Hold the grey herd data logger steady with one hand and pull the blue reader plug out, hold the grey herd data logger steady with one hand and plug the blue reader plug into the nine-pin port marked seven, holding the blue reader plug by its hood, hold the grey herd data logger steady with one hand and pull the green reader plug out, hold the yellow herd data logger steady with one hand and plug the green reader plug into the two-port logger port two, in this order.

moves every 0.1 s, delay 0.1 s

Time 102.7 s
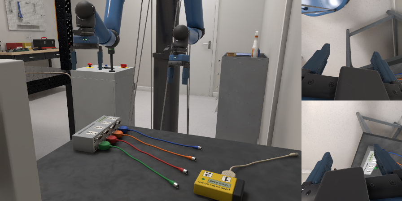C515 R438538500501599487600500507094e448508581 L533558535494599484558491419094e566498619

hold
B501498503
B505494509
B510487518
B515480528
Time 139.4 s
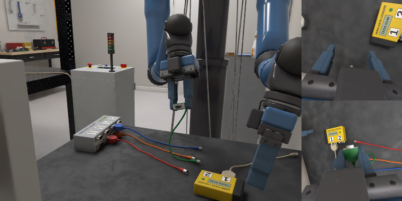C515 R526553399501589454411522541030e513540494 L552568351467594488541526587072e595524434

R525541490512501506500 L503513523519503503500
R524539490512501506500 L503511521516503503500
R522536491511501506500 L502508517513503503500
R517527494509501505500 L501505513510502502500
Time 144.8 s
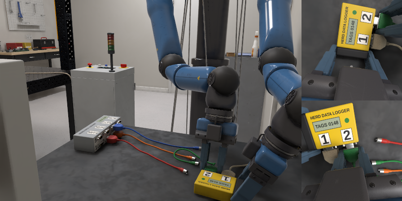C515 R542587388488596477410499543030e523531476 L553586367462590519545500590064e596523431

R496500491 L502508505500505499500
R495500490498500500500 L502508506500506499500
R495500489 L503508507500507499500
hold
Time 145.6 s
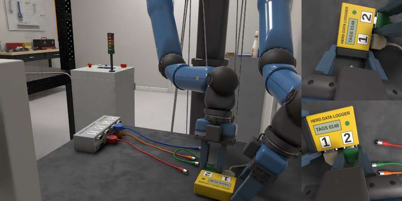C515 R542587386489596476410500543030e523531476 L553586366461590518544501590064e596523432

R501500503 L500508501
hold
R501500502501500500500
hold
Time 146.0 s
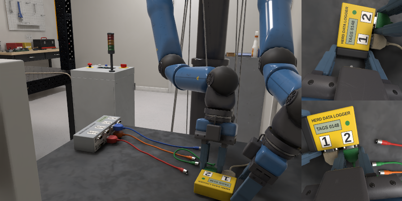C515 R542586387489596476410500543030e523531476 L553586366462590519546500589064e596522431

R500500502
hold
R500501502501500500510 L500506501500499499510
R500501501500501500505 L501502501500500500508
R499501500 L502500501
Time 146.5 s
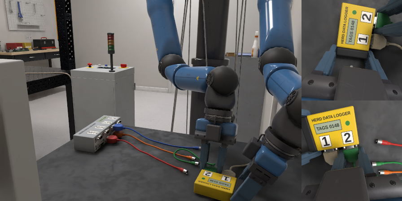C515 R542586387489596476410501544030e523531476 L553586367461590520546500589064e596523431

hold
hold
hold
hold
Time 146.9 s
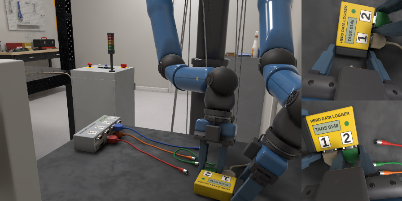C515 R541587387489596476410500544035e522531476 L553586367462590520546500589072e596523432

hold
hold
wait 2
R501499502
hold
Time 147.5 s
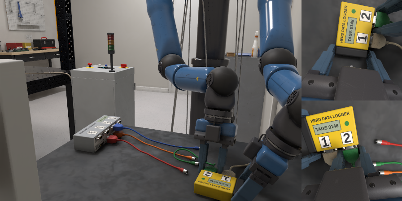C515 R542587387489596476410500544035e522531477 L553586367461590520546500589072e596523432

hold
hold
hold
R501487503 L503488499
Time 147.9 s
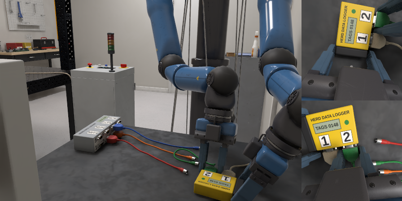C515 R542586387489596476410500544035e522531477 L553585367462590520546500589072e596523432

R501474506 L507475498499500500500
R497468514497499498500 L509466500495499499500
R492467521494499496500 L510464506490499497500
R487469524493499495500 L509466512485498496500
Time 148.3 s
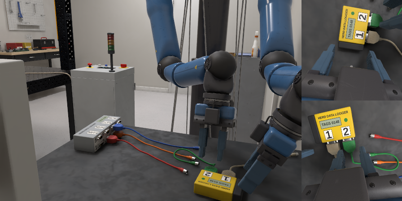C515 R541574392492595471410505543035e520535483 L557573367463592512545507589072e598527437

R485473525492499494500 L508470516481496495500
R487478521493499494500 L506476516482496495500
R490484516495499496500 L505482512486498497500
R495491508 L503490505492499498500
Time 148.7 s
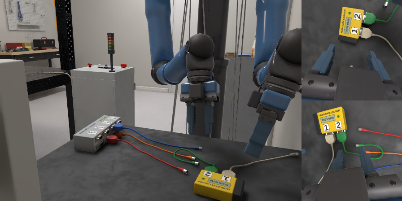C515 R535563402500592461410517540035e515540495 L560561373468594486542527587072e600536452

R498498502 L501497501
R500500499500500500500
hold
hold
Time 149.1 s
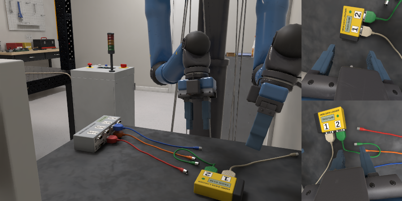C515 R535563402500592461410517540035e515540496 L560561373469594484542529586072e600536453

hold
hold
hold
hold
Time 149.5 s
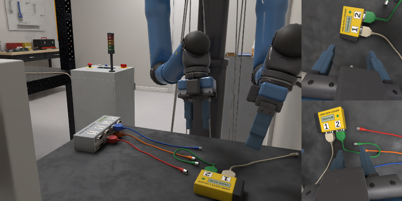C515 R535563402500592461410517540035e515540496 L560561373469594484542529586072e600536453

hold
hold
hold
hold
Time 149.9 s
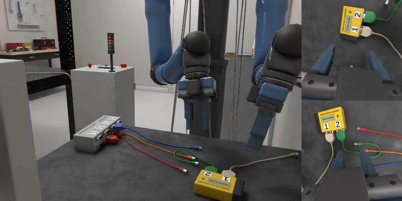C515 R535563402500592461410517540035e515540496 L560561373469594484542529586072e600536453

hold
hold
hold
hold
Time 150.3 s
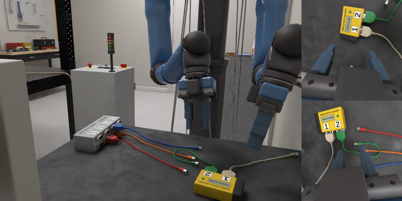C515 R535563402500592461410517540035e515540496 L560561373469594484542529586072e600536453

done
